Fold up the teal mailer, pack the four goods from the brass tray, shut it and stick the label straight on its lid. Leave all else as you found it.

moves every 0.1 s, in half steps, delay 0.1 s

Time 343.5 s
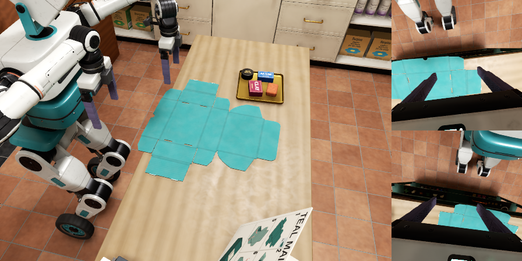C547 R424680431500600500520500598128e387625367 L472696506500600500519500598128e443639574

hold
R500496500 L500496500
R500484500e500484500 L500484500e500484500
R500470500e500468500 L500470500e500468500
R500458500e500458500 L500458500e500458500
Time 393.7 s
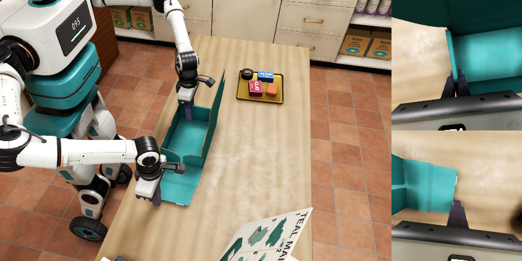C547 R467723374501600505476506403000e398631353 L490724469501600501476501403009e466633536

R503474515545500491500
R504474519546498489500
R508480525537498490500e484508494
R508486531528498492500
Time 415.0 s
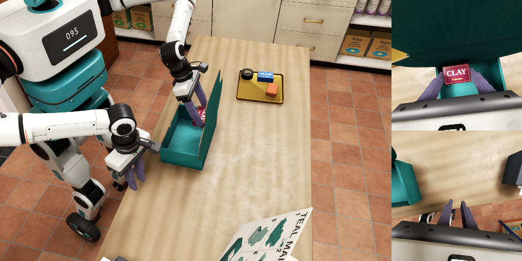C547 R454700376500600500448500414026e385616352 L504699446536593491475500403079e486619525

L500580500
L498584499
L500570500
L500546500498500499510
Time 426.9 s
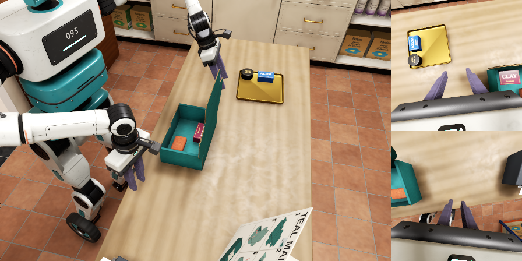C547 R454700376500600500448500414026e384616352 L527700497537593493482499402059e474620570

L605504581500496500497
L605504581500496500500
L605504581501496498500
L605502581
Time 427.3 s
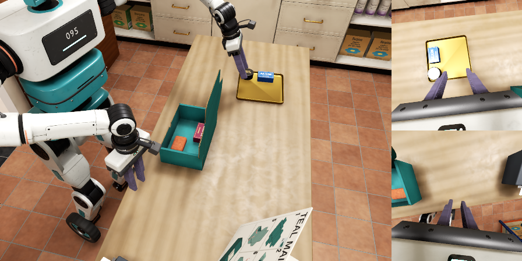C547 R454700376500600500448500414026e384616352 L550701515536593494485499401059e473622571

L600502577501496498500
L582502561
L559502542
L532500521
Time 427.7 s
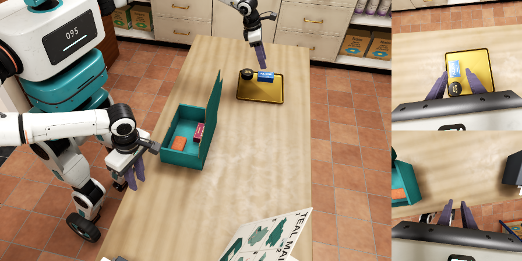C547 R454700376500600500448500414026e385616352 L569702530536593495487500401056e478625563

hold
L503500497
hold
hold
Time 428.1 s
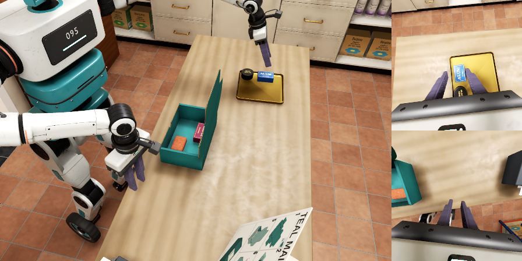C547 R454700376500600500448500414026e385616352 L575702535537593495487500401056e479626561

hold
hold
L500522497
L500546497498502499500
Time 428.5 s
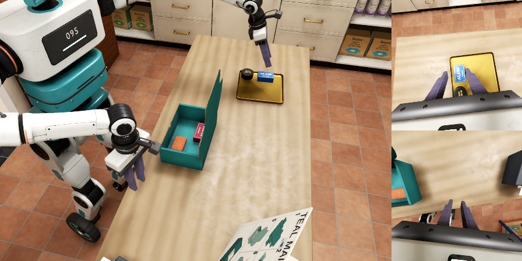C547 R454700376500600500448500414026e385616352 L575702534537593495487500401056e479626561

L500566497
L501568498500502500500
L501556498
L500536497
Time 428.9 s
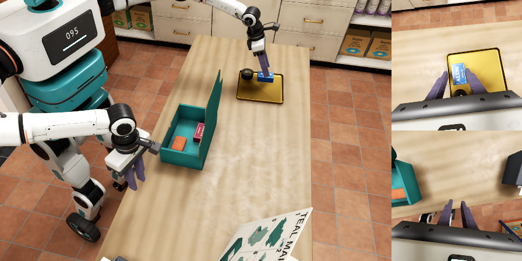C547 R454700376500600500448500414026e385616352 L575714534537593495486500401056e480632559

L500518500
hold
hold
L500498500500500500477
hold
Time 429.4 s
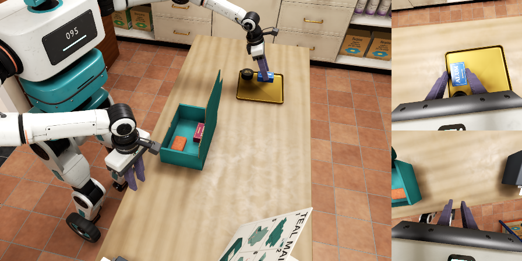C547 R454700376500600500448500414026e385616352 L575720534537593494486500401056e481634557

L500500500
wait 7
L500502500
hold
hold
L500476500
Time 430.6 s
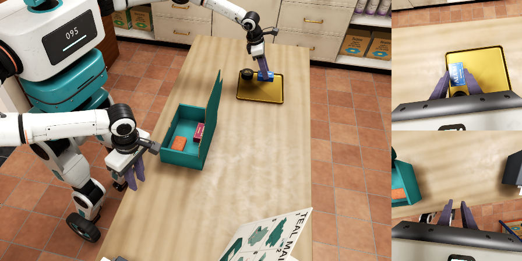C547 R454700376500600500448500414026e385616352 L575719534537593494486500401044e481634557

Re500500500 L496446499e494466516
L478416495
L454402493500502500500
L425414489
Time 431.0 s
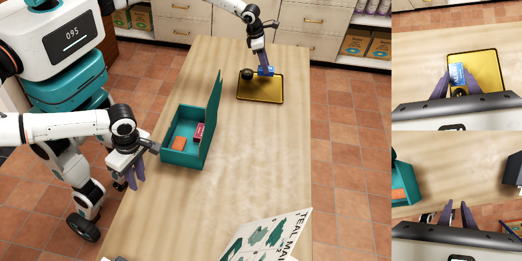C547 R454700376500600500448500414026e385616352 L573709533537593495486500401044e479628562

L402432486
L391444484499502502500
L389446480
L392454467500502503500
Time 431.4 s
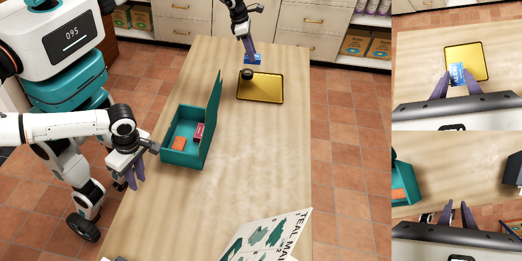C547 R454700376500600500448500414026e385616352 L553693530538592494484500401044e467623578

L396462449500504503500
L407474427
L420486409500502503500e519476477
L426494398
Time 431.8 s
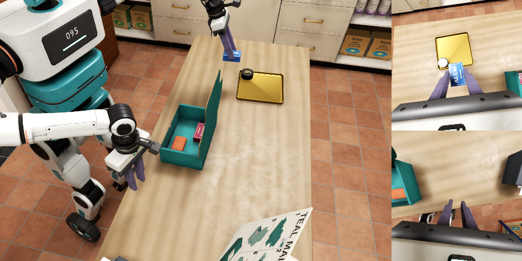C547 R454700376500600500448500414026e385616352 L531684520538592493482500402044e461624585

L427494397500502500500
L426496398499504502500
L428496400499504502500
L429494398e544460420
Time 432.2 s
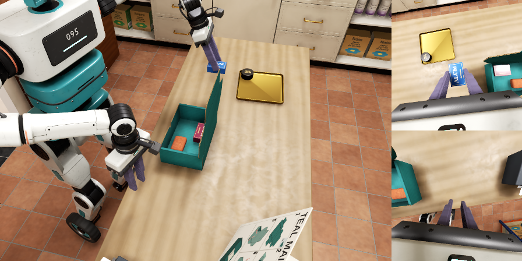C547 R454700376500600500448500414026e384617352 L517683501538592493481501402044e469617575

L428494400499504502500e540458413
L428494400e536462402
L432498398e531468392
L450508392500502500500e527478381
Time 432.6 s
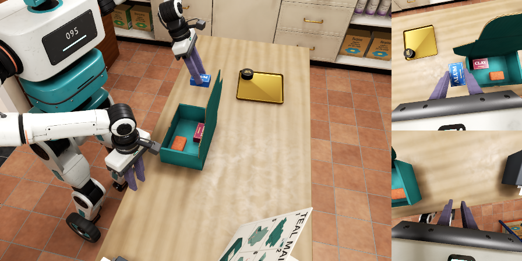C547 R454700376500600500448500414026e385616352 L501682479537593492479500402044e478608555

L469522388500504500500e521492379
L493534384
L512542387497504500500
L520546389
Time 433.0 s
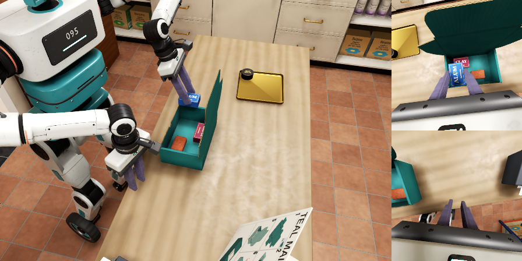C547 R454700376500600500448500414026e385616352 L492685455537593493478501403044e483606528

L522546393
L520538412498502499500
L515526436
L510512467497502497500
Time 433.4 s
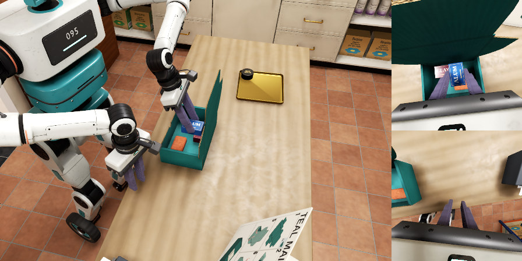C547 R454700376500600500448500414026e385616352 L495695431536593492476501403044e482614506

hold
hold
hold
hold
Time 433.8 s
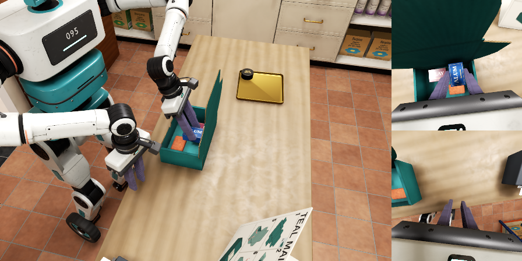C547 R454700376500600500448500414026e385616352 L496698425537593491476500403044e481615503

hold
L502498501
hold
L502498501
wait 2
L500500500
L500516500
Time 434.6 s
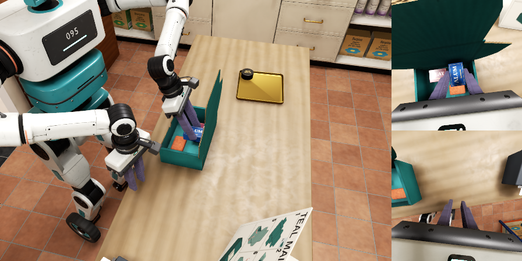C547 R454700376500600500448500414026e385616352 L497698425537593491475500403044e481615503

L500542500
L500568500e502532488
L501584498e500540482
L500580500e500542487
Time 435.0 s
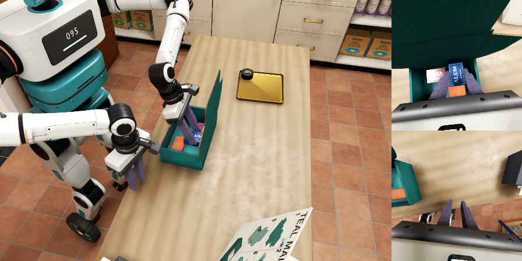C547 R454700376500600500448500414026e385616352 L497704425537593491476500403044e482620502

L499558502e501534493
L500532500500500500510e500520494
L500514500500500500509e498502496
Le500500500
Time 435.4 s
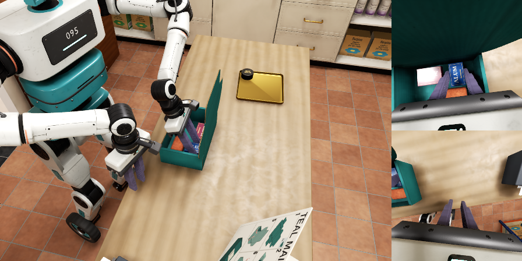C547 R454700376500600500448500414026e385616352 L497719425537593491476500403044e482627499

hold
hold
L500500500
hold
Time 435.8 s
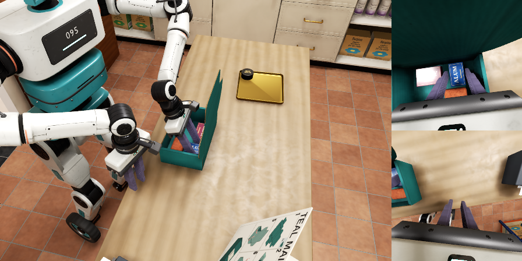C547 R454700376500600500448500414026e385616352 L497720425537593491476500403053e482627499

hold
L500470500
L500438503500502500500
L504408517500504500500
L510400537502506501504
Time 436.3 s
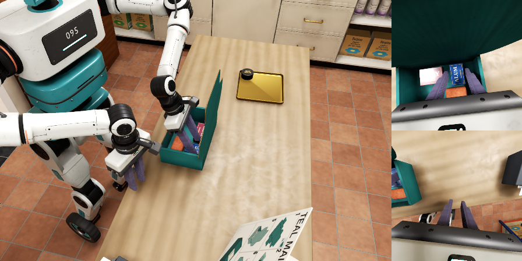C547 R454700376500600500448500414026e385616352 L497715425537593491475500403053e482623501

L522430576500512503500
L531472612500518503506e515474628
L535498629502520501500e506488641
L534504631503520503509e495502645
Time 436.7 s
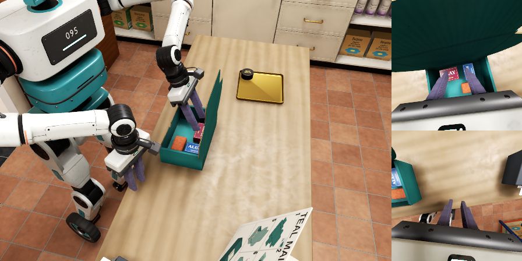C547 R454700376500600500448500414026e385616352 L501698441535593487466500406053e485614521

L534506631503520503500e482514645
L534506631502520501503e467516645
L537506630502520501500e453518636
L542504627502520501503
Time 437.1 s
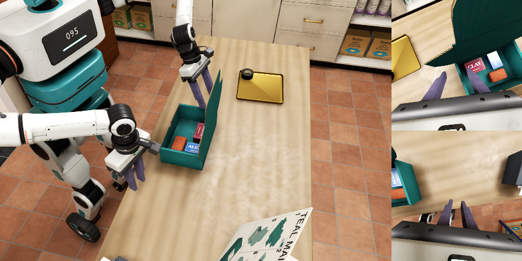C547 R454700376500600500448500414026e384616352 L509699469532593483452500412065e481616553

L553504620502520501500
L565506615500522500500
L576506611500522500500
L581506608501520498500
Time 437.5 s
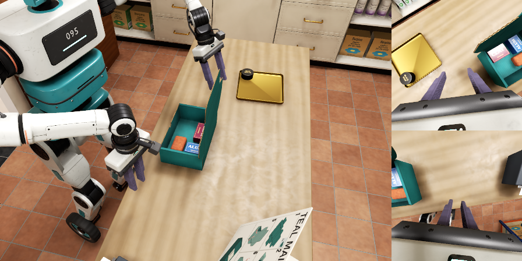C547 R454700376500600500448500414026e384616352 L521700496528593477439499421068e469623577

L583504607501520498500e479508522
L581504608501522498500
L580504607500522497500
L578506603500520497500
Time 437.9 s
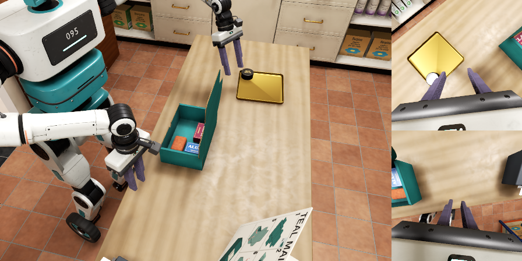C547 R454700376500600500448500414026e384616352 L538701519524593473427499432068e463626583

L565504584500516497500
L546500560503512497500
L524500531503506497500
hold
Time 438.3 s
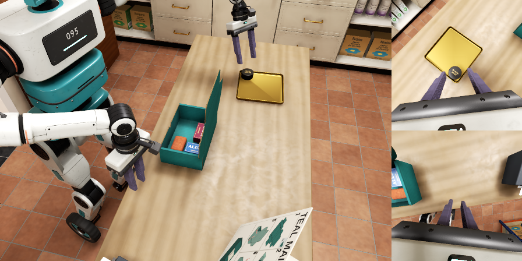C547 R454700376500600500448500414026e384616352 L552702538521593469419499441068e467627580

L502500501
hold
L502504501
L506524500
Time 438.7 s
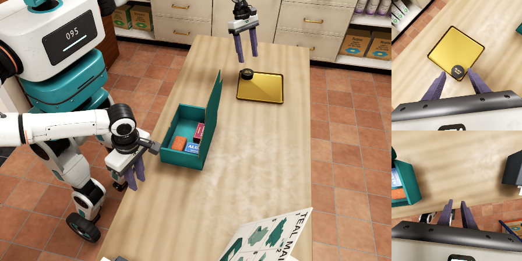C547 R454700376500600500448500414026e385616352 L553702539522593469419500442068e467627579

L510546495
L510562495
L508568496e519516477
L504556498e515510482
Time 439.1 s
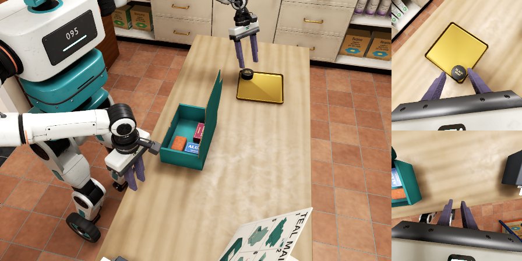C547 R454700376500600500448500414026e385616352 L555711538522593470419500442068e469629577

L501536498
L500518500
hold
hold
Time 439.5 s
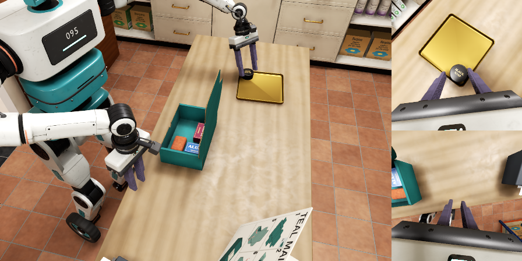C547 R454700376500600500448500414026e385616352 L555720538522593470419500442068e472631574

L500498500500500500476
hold
hold
hold
hold
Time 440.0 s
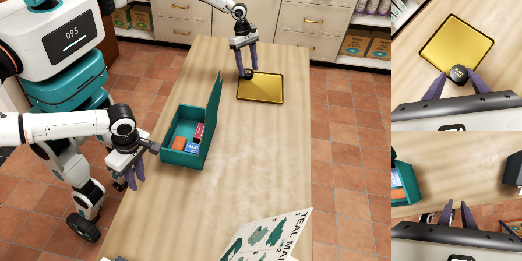C547 R454700376500600500448500414026e385616352 L555720538522593469419500442062e471631574

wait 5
L498500499
hold
hold
hold
L500474500
L497442497
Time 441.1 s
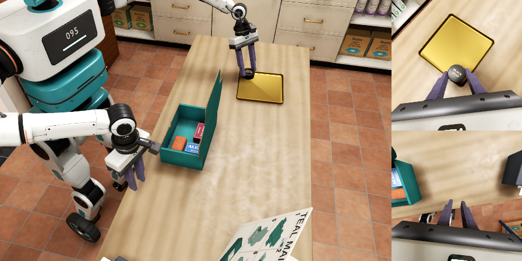C547 R454700376500600500448500414026e385616352 L555720538522593470419500442054e471631574

L484416479
L466406456
L449418433
L433440415
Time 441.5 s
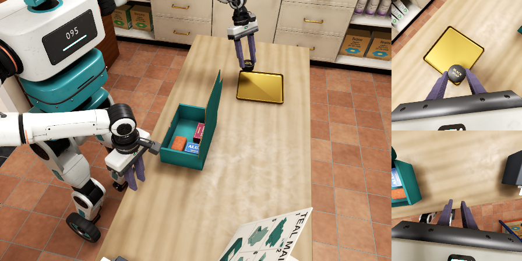C547 R454700376500600500448500414026e385616352 L552703533523593470419501441054e467626579

L427454407
L425456406
L425456406500496503500e502478494
L425458403500488503500
